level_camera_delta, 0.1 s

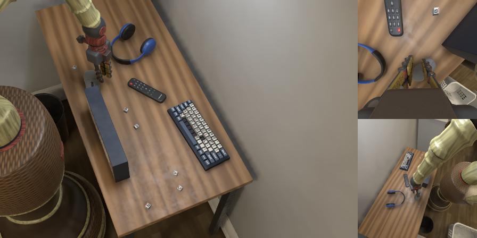R -234 1332 1005, 1 100 -1, -48 0 -88, 24. Base. Camera 1401, 4 85 52, 100 -5 0

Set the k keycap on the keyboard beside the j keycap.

R443501536501491501500 B500500500
